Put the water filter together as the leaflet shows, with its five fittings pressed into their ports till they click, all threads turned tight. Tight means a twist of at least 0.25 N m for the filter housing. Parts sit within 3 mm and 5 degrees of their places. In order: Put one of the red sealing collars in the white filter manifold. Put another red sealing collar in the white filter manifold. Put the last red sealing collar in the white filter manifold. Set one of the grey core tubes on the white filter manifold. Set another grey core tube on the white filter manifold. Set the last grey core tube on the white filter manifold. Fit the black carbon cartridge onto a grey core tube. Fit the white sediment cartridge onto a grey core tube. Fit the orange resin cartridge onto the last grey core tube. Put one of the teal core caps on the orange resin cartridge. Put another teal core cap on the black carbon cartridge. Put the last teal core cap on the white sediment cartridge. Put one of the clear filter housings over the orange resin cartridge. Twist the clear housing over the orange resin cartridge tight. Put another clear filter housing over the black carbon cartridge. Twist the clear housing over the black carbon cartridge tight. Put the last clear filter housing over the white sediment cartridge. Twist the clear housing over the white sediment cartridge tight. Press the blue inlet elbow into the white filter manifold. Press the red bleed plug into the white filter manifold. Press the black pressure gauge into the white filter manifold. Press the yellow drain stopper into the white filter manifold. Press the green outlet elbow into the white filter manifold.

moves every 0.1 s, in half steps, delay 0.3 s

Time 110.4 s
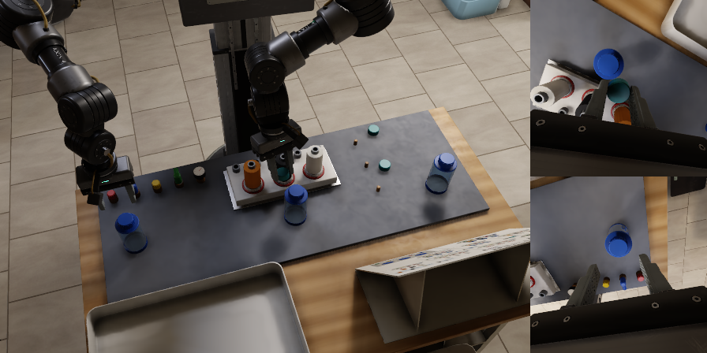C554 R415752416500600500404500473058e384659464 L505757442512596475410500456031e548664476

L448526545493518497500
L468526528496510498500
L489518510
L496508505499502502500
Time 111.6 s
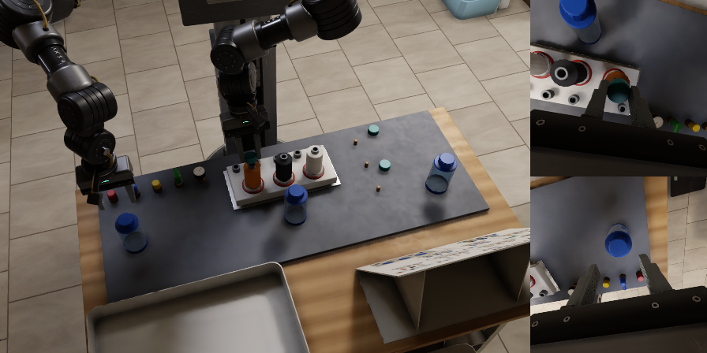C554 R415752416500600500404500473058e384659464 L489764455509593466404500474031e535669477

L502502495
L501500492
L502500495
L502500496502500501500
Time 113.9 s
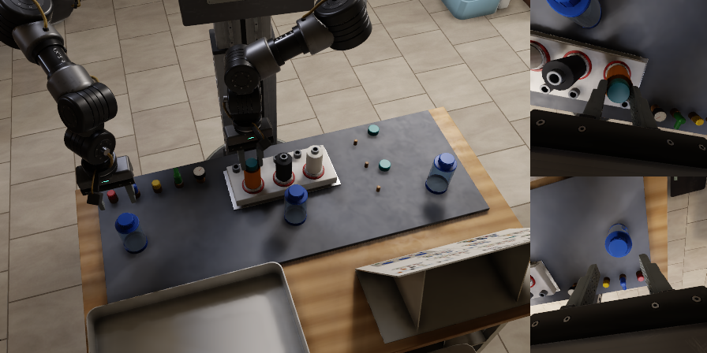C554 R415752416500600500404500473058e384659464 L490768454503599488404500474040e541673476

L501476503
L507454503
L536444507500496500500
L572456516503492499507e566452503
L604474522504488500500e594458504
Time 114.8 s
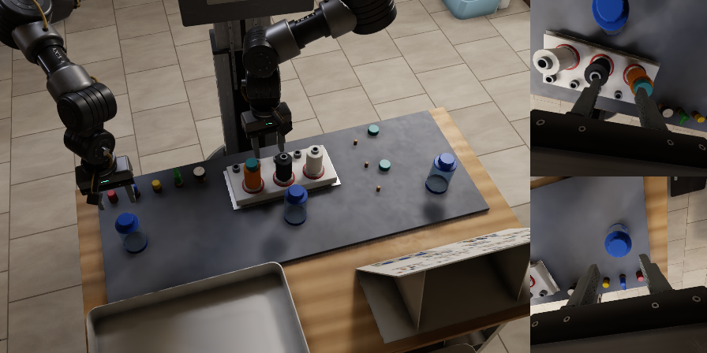C554 R415752416500600500404500473058e384659464 L507758458503599490405500468052e558663477

L615512527504486500500
L617518527504486500500
L617522527504488502500e606510542
L615526527505488502500e601512549
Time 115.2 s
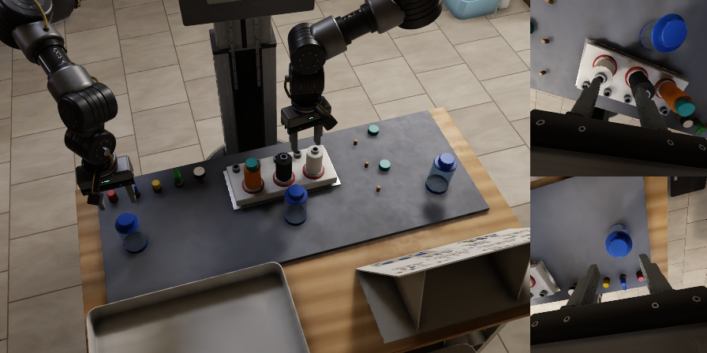C554 R415752416500600500404500473058e384659464 L527759462503600493408500460052e575664479

L613530526505488502500e599516552
L611536525504488502500e593524556
L608542523504488502500
L604556526504488502500
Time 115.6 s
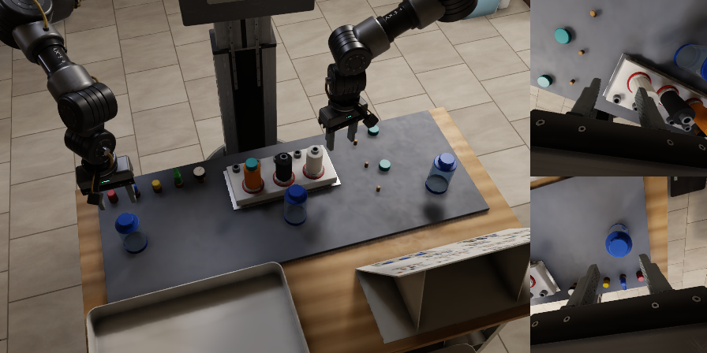C554 R415752416500600500404500473058e384659464 L549764467502600496412500453052e595666487

L598560521504490502500
L582574518502492501500
L563580515502492501500
L537570510
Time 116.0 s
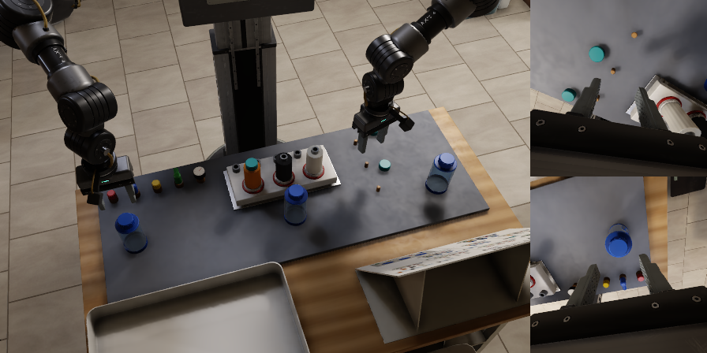C554 R415752416500600500404500473058e384659465 L570773472501600499416500446052e613672498

L516550503e501526503
L502526501
L500510500
hold
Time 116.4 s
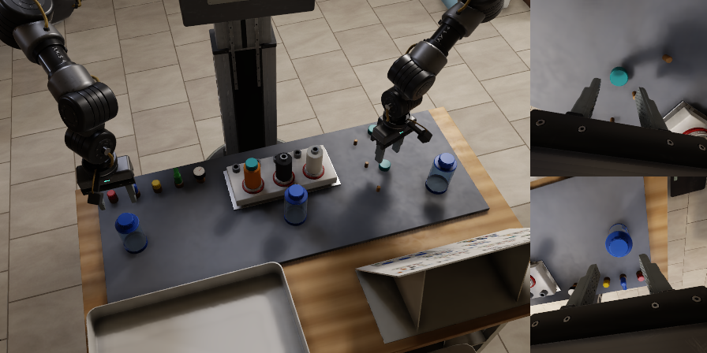C554 R415752416500600500404500473058e384659464 L581788474500600501418500442052e620683505

hold
hold
L498522499
L496542498
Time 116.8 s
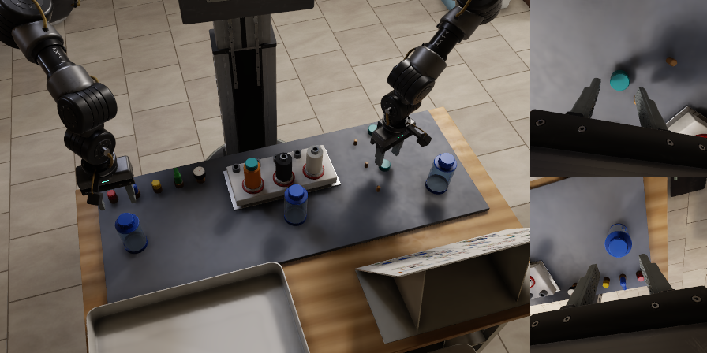C554 R415752416500600500404500473058e384659464 L581789474500600500418500442052e619683505

L498548499
L500534500
L500518500
hold
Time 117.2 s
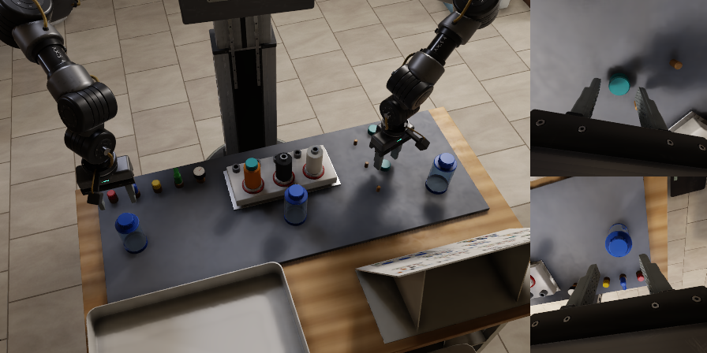C554 R415752416500600500404500473058e384659464 L581795474500600500418500442052e618687504

hold
L500498500500500500460
L500498500500500500460
L500500500500500500460
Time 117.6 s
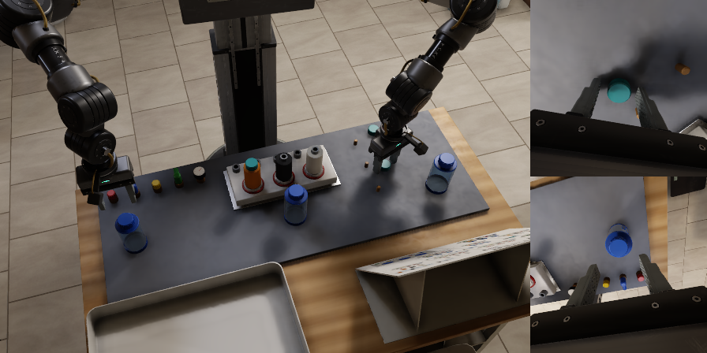C554 R415752416500600500404500473058e384659464 L581798474500600500418500442052e618689503

L500500500500500500468
hold
hold
L496470500
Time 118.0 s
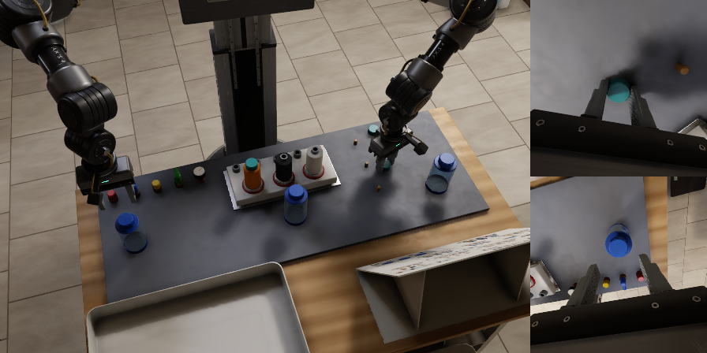C554 R415752416500600500404500473058e384659464 L581798474500600500418500442031e618689503

L490438498498502499500
L474408495496504498500
L458398492497506497500e488432482
L438400488497508497500
L423410486495510496500
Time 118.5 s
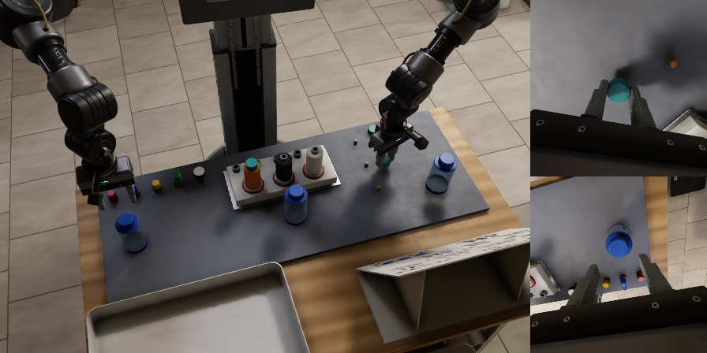C554 R415752416500600500404500473058e384659464 L579790474500600499418500443031e618686504

L409426484493512495500
L401436481492514494500e422450444
L393446479492516494500e408456440
L389456480492516494500e400462443
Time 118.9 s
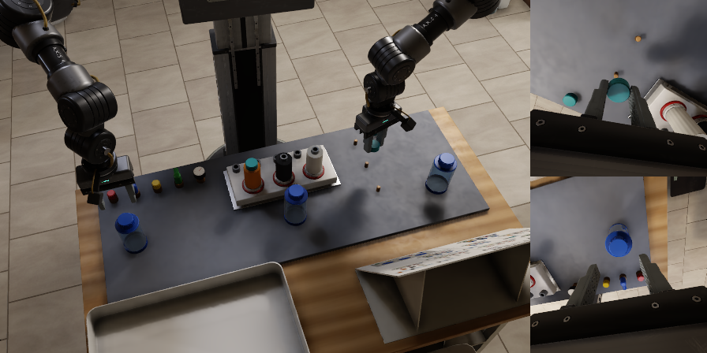C554 R415752416500600500404500474058e384659464 L567772472502600496415500448031e614674499

L384466480491516496500e395474445
L384474480491516496500e388480451
L383482479488518497500e386486456
L383492479488518497500
